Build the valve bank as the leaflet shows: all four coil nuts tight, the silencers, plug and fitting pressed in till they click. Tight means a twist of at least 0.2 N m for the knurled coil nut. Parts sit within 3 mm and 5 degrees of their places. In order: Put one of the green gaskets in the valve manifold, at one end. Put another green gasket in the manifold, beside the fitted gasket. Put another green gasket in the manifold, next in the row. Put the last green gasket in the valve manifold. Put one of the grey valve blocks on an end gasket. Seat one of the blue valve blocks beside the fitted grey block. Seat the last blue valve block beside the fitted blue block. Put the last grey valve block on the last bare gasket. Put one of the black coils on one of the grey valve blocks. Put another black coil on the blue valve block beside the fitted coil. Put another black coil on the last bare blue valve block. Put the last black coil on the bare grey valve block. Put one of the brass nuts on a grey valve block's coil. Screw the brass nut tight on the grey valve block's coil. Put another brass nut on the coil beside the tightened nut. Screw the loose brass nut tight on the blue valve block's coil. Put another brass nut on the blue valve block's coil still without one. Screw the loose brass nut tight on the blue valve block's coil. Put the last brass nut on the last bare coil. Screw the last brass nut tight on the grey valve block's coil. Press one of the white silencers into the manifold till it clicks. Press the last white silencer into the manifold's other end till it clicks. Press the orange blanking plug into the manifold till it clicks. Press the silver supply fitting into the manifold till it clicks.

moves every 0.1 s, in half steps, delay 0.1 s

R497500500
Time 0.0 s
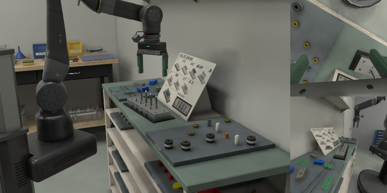C516 R503575575500600500422500562110e418481566

B501502500
B505507500
R499498502 B511513500
B517520501
B521526501
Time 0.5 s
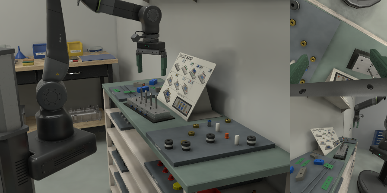C516 R502575580500600500422500562110e417481569

B525532500
B530537500
B534541501
B537545502
B539548501
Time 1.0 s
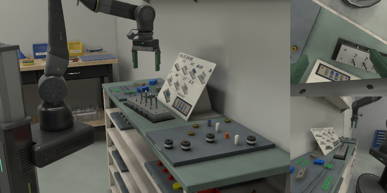C516 R496575605500600500421500562110e412481593

B541551501
B542552501
B543553501
B543553501
B543553501
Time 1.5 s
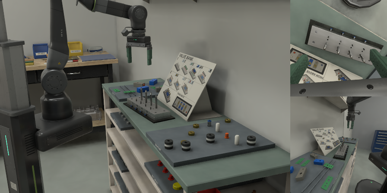C516 R488575642500600500421500561110e404481628

B542551501
B539548501
B536545501
B533542501
B530537501
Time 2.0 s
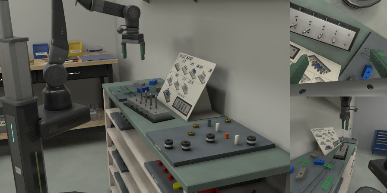C516 R480575677500600500421500561110e395481663

B526532501
B521526501
B516520500
B511513500
B506507500
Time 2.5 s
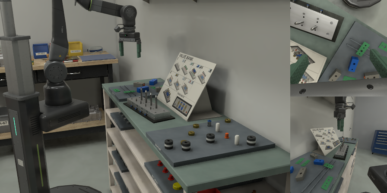C516 R475575696500600500421500561110e390481684

hold
hold
hold
hold
hold
R495526519500510500460
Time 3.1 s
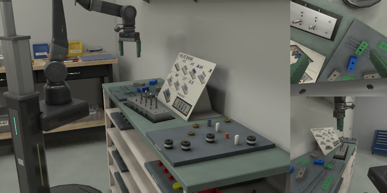C516 R475575697500600500421500561110e390481686

R493554538500520500460
R492570552500526500460
R490578558500530500460
R490584561500532500460
R490584561501532498500
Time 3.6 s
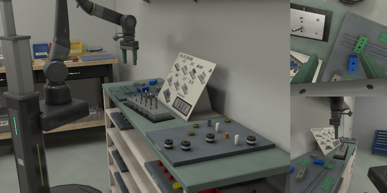C516 R473589707500600500434500575066e396482691

R490584561501530498500
R488582560500530500500
R490580558500530500500
R490576554501528498500
R490566541501522498500
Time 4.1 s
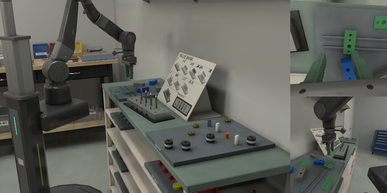C516 R471613724500600499459501591045e410488704

R493552528503514500500
R497528513503506500500
R499508502500502500500
hold
hold
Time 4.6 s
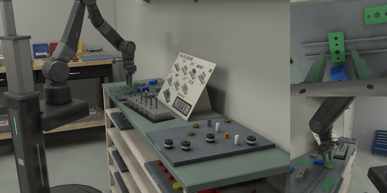C516 R470625731500600500470500596045e416493712

hold
hold
R497498500
R496496499
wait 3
R500522497
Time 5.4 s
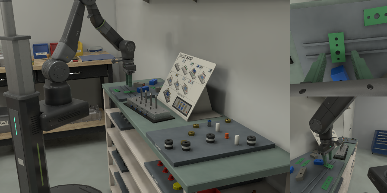C516 R470625731500600500470500596045e416493712

R501542496
R502544497501500498500
R500536497
R497520498
hold
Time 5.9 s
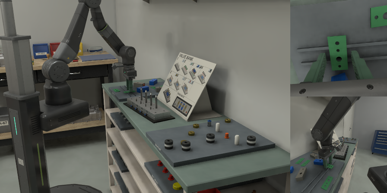C516 R470634730500600500470500596045e422497716

hold
R498498499500498500460
R498498499500498500460
R498498499500500500460
hold
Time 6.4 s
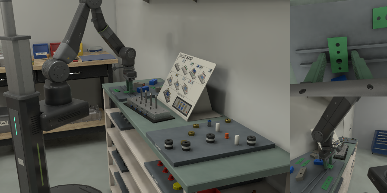C516 R470634730500600500470500595045e422497716

R497500500500500500464
hold
R500496497
R505480481
R510464462500498500500
R516458438500494500500
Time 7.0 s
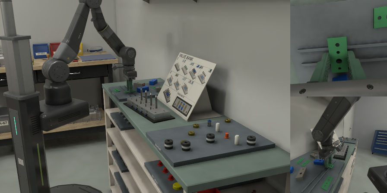C516 R471633729500600500470500595031e422496714

R521460422500492500500
R526462416500494500500
R524464415498494499500
R524464415498492499500
R524462415498492499500
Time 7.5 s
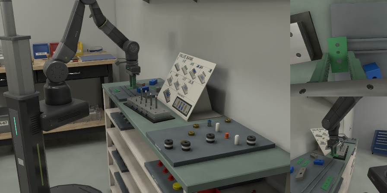C516 R477622708500600501464499593031e419491700

R524462415498492499500
R526464416497492500500
R525468417499494502500
R523476423500494500500
R517496440498494499500
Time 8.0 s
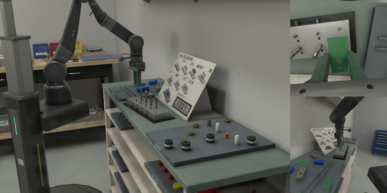C516 R484612684500600500457500590031e418489689

R510514459
R505512481
hold
hold
hold
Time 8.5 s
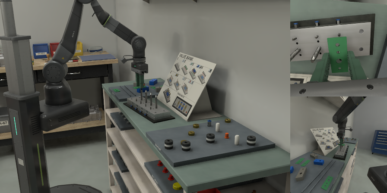C516 R488613674500600500455500589031e421490685

hold
R499500502
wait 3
R498498503500498500500
R496500505
R496502505
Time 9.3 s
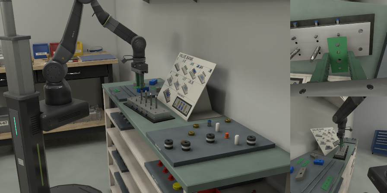C516 R487613675500600500454500589031e421490685

R499506502
R500512500
R497516500
R496516502
R497516500
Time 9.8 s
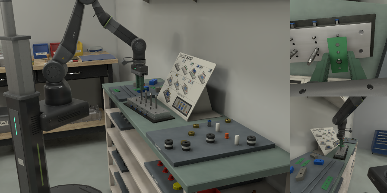C516 R487617675500600500454500589031e423491686

hold
hold
hold
R497516500
R497536500
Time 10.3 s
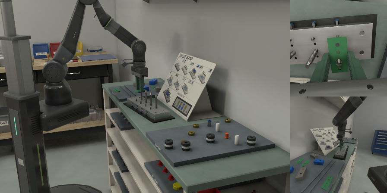C516 R487619675500600500454500589031e425492686

R499544502
R499542502
R499532502
R499520502
R499514502
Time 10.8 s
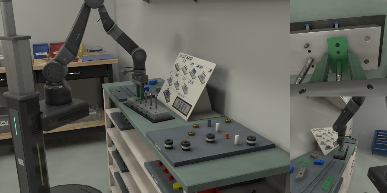C516 R487630675500600500454500589031e432497687

R499514502
hold
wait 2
R499500502500500500513
hold
hold
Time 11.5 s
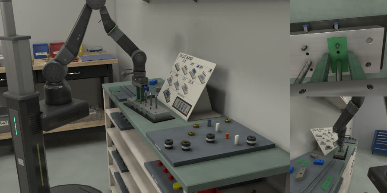C516 R487632675500600500454500589031e434498687

hold
R489486504500504500500
R474462510500514500500
R450454521500526500500
R425466533501540498500
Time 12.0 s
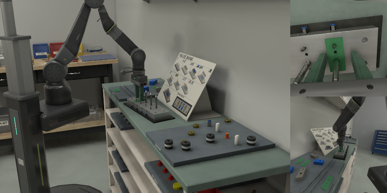C516 R485628677500600500458500591044e430495687

R411478544500552500500
R408486552500558500500
R416490564500560500500
R427492575500560500500
R440494588502562501500
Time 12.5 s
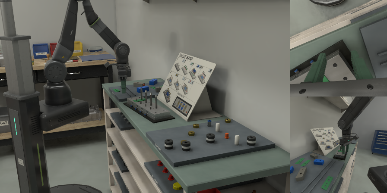C516 R463622690500600499506501600044e411487692

R454496596502562501500
R469498600502558501500
R481498605502556501500
R487500607503556500500
R488500608501554498500
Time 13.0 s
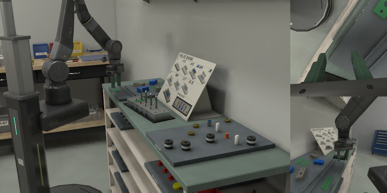C516 R451621716500600499559501580044e403485701

R491502605502552501500
R492506601502552501500
R493516586503544500500
R494528562503530500500
R497528536502518501500
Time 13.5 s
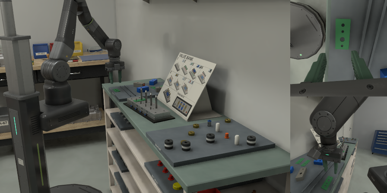C516 R448623743500600499590500543044e403489715

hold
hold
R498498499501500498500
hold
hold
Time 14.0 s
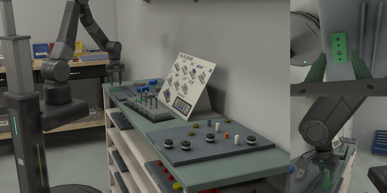C516 R448627748500600500593500536044e405491720

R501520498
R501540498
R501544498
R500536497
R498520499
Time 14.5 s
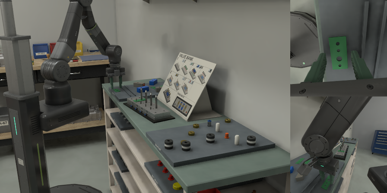C516 R449634748500600500593500536044e409495724

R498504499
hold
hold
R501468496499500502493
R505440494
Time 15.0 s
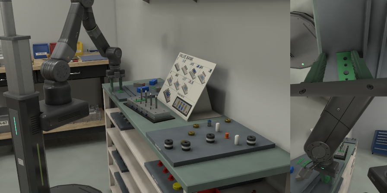C516 R449636748501600500593499536044e410496726

R518450484
R526480477
R520496485
R507498495
hold
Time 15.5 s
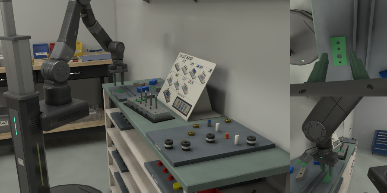C516 R453627744500600500593500536037e408492718

hold
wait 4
R498500496
hold
hold
hold
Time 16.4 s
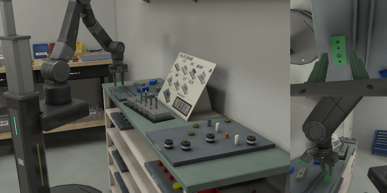C516 R453627744500600500593500536037e408492718

R498518499
R498540499501498498500
R500544500
R499534502500500500500
R498520499
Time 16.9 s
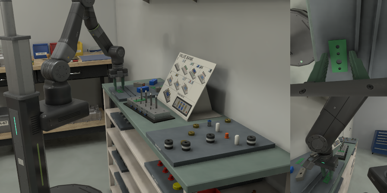C516 R453635744500600500593500536037e412495722

hold
hold
hold
R498498499500500500463
hold
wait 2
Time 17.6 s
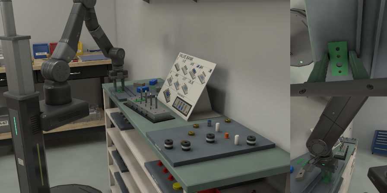C516 R453636744500600500593500536037e413496724

hold
hold
R499486489500494500500
R499460469500482500500
R500440446500468500500
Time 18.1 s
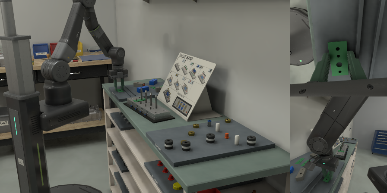C516 R453634742500600500592500540031e413496723

R502432427500456500500
R507434414500450500500
R513440406500446500500
R522448405497444500500
R533460404497442500500
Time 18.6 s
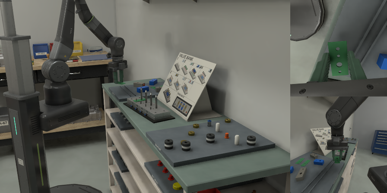C516 R456617720500600501565499576031e403486703

R544472402498442499500
R552482403498444499500
R558490405497446500500
R562498406497446500500
R565500409498446499500
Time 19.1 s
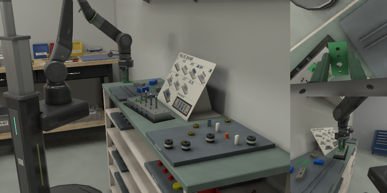C516 R469611694500600501516499599031e405484692

R565500409498446499500
R565500409498448499500
R563502412498450499500
R555506421498456499500
R541514438498464499500
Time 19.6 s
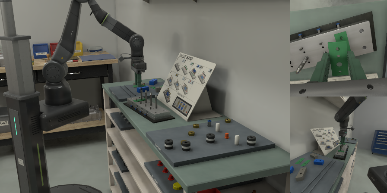C516 R487611669500600501467499595031e419489683

R526514462498476499500
R511508483
hold
hold
hold
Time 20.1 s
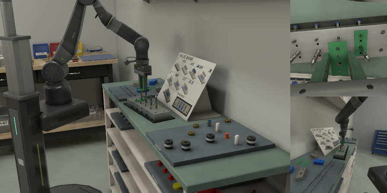C516 R492613662500600500454500589031e425492680

hold
R499498502
R499498504
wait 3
R497502500
R497506500
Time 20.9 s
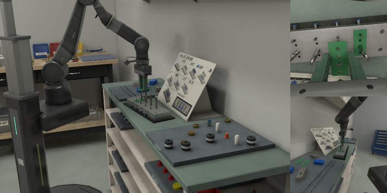C516 R492613662500600500454500589031e425492680

R497510500
R497514500
R497518500
R497516500
R500508500
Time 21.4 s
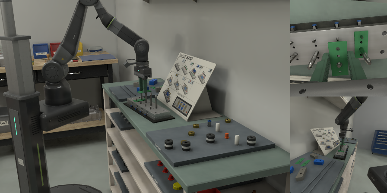C516 R492617662500600500454500589031e428494680

R499502502
hold
hold
R497516500
R497534500
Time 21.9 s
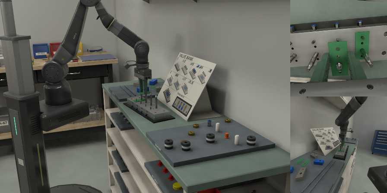C516 R492619662500600500454500589031e428494680

R499544502
R499542502
R497532500
R499522502
R499516502
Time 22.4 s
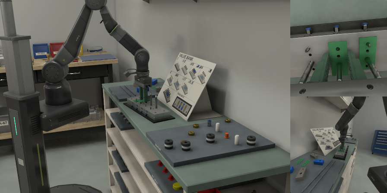C516 R492629662500600500454500589031e435498680

R499514502
hold
R497502500
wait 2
R499500502500500500513
hold
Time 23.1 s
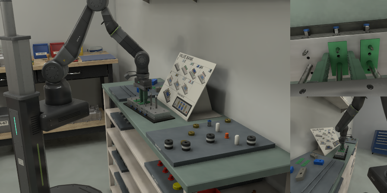C516 R492632662500600500454500589031e437500680

hold
hold
R498482499
R498452499
R497424500
